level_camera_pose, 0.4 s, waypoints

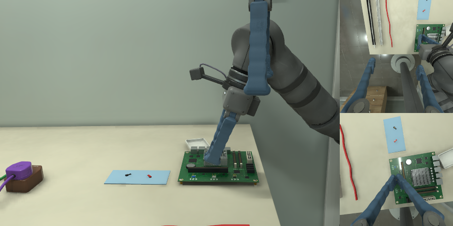R 76 285 678, -35 93 5, 13 0 99, 0. L 135 94 527, 0 100 0, 30 0 95, 124. Camera 342, -1 26 97, 100 6 0
R519571419465593505513500599000 L534524382500600500530500595124

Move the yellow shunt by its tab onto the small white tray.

R516569457467594505513500599000
